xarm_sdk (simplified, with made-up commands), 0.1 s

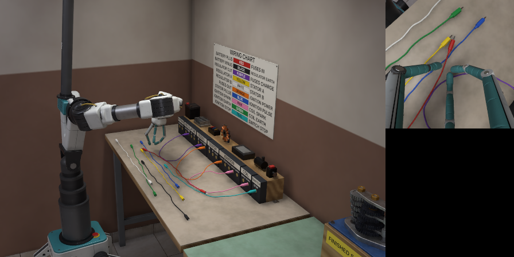R 466 -44 70, -6 34 -94, 98 18 0, 16, tips 0 -26 199, 7 4 199, -7 4 200. Base. Camera -429 -2183 997, 44 83 -34, 88 -47 0
arm.set_servo_cartesian([465.6, -44.0, 69.8, -179.8, -20.5, 100.2])
arm.set_gripper_position(77)
arm.move_thumb(0.0, -26.2, 199.2)
arm.move_index(7.4, 4.5, 199.4)
arm.move_middle(-7.0, 4.3, 199.6)
base.move(0.0, 0.0, 0.0)

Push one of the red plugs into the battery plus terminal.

arm.set_servo_cartesian([459.6, -11.7, 66.8, -180.1, -20.9, 105.3])
arm.set_gripper_position(79)
arm.move_thumb(0.0, -25.7, 199.1)
arm.move_index(7.4, 4.8, 199.5)
arm.move_middle(-7.1, 4.3, 199.5)
base.move(-0.1, -0.1, 0.0)
